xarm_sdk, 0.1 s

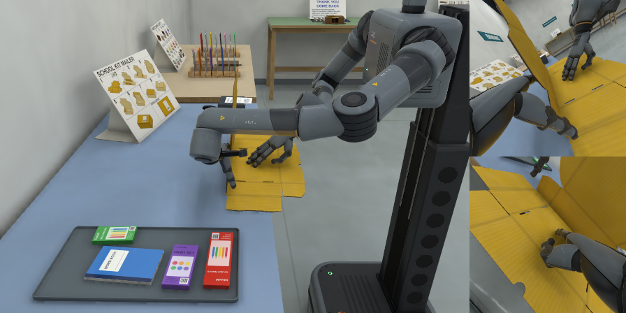R 398 3 845, -9 -2 -100, 97 22 -9, 53, tips 44 82 85, 33 144 95, 6 159 94, -22 146 95. L 589 183 910, -13 -26 -96, -5 96 -26, 96, tips 43 4 123, 33 -140 100, 6 -153 102, -22 -144 97. Base. Camera 547 1212 1470, 1 -90 -44, -100 -1 0
right.set_servo_cartesian([398.4, 2.7, 845.0, -174.7, 0.2, 102.7])
right.set_gripper_position(466)
right.move_thumb(44.5, 82.3, 84.8)
right.move_index(33.5, 144.0, 95.0)
right.move_middle(5.6, 158.9, 93.8)
right.move_ring(-22.1, 145.8, 95.1)
left.set_servo_cartesian([589.1, 183.4, 910.3, -164.9, -8.1, -179.5])
left.set_gripper_position(850)
left.move_thumb(42.5, 3.6, 123.1)
left.move_index(32.9, -139.8, 100.2)
left.move_middle(5.6, -152.8, 101.9)
left.move_ring(-21.9, -144.0, 96.6)
base.move(0.0, 0.0, 0.0)

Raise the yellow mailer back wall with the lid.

right.set_servo_cartesian([393.1, 0.3, 831.3, -169.4, 0.1, 103.1])
right.set_gripper_position(332)
right.move_thumb(44.0, 82.4, 85.6)
right.move_index(32.5, 136.0, 103.1)
right.move_middle(5.6, 149.8, 104.9)
right.move_ring(-21.0, 137.1, 104.2)
left.set_servo_cartesian([586.6, 169.0, 908.4, -164.7, -11.0, -177.8])
left.move_thumb(42.7, 2.4, 123.3)
left.move_index(32.9, -140.9, 98.0)
left.move_middle(5.6, -152.3, 101.9)
left.move_ring(-21.4, -144.0, 96.6)
